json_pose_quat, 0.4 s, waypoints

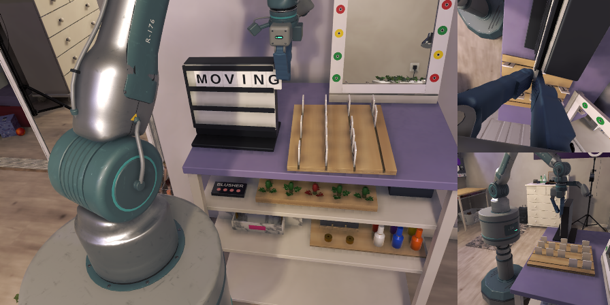R 597 35 212, -1 1 -100, 93 36 0, 3. Camera -179 -437 638, 60 54 -58, 61 -79 -11
{"arm": {"position": [0.597, 0.035, 0.212], "rotation": [0.005, -0.564, -0.826, -0.002], "gripper": 0.003}}

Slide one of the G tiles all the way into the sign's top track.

{"arm": {"position": [0.593, 0.044, 0.212], "rotation": [0.005, -0.563, -0.826, -0.002], "gripper": 0.000}}
